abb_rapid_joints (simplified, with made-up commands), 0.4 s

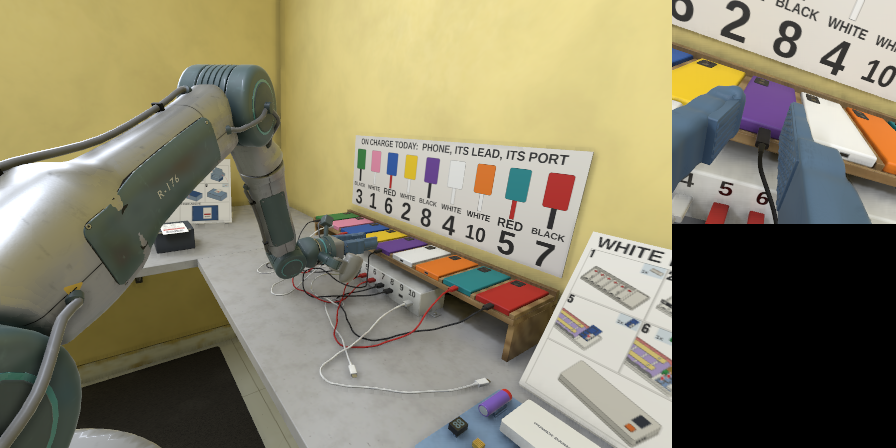R joints -66 58 92 -130 69 -24, 500 624 134, 94 35 -2, 35 -93 4, 30. Torso joints 143. Base. Camera 225 -164 426, 21 94 -28, 98 -21 4
MoveAbsJ [-66.2,58.2,92.5,-130.1,69.1,-24.0], v10, fine, tool0;
g_MoveTo 29.7;
Set_torso [143.4];
Set_base [0.0,0.0,0.0];

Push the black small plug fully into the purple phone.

MoveAbsJ [-66.1,58.0,92.4,-129.8,67.1,-24.7], v10, fine, tool0;
g_MoveTo 12.6;
Set_base [0.1,-0.1,0.0];
